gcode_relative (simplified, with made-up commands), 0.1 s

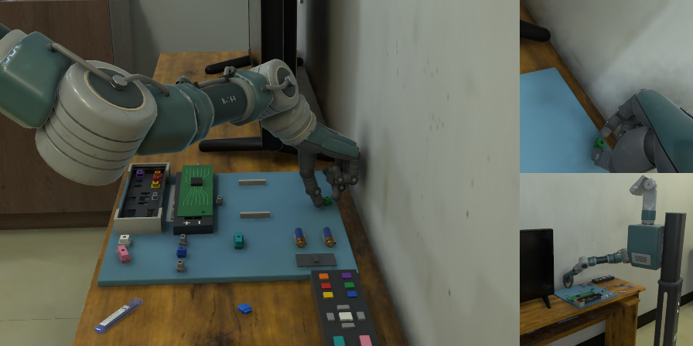R 663 -65 27, 7 2 -100, 98 20 7, 7, tips 15 31 125, 15 62 126, 6 44 74, -10 40 66, -21 39 60. Base. Camera 253 -1047 516, 27 88 -39, 95 -30 -1

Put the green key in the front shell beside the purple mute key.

G91 G1 X0.0 Y0.0 Z0.0 A0.0 B0.0 C0.0 S0.2
M100 (thumb) 0.0 1.0 -1.0
M100 (index) 0.0 -1.0 -1.0
